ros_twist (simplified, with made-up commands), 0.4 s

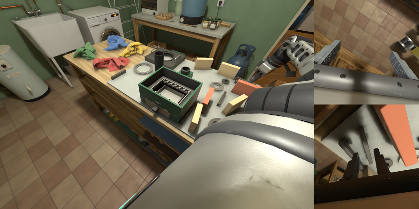R 169 -779 75, 21 -1 -98, 14 99 2, 32. L 406 238 289, 26 0 -97, -84 -50 -23, 110. Base. Head -38 50. Camera 100 -48 473, 50 -40 -77, -62 -78 0

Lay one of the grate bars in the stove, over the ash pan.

right_twist: {linear: {x: -0.001, y: -0.002, z: -0.008}, angular: {x: 0.00, y: 0.01, z: -0.01}}
right_gripper: {position: 0.032}
left_twist: {linear: {x: 0.000, y: 0.000, z: 0.000}, angular: {x: 0.00, y: 0.00, z: 0.00}}
left_gripper: {position: 0.110}
cmd_vel: {linear: {x: 0.000, y: 0.000}, angular: {z: 0.000}}
head: {pan: 0.00, tilt: 0.00}
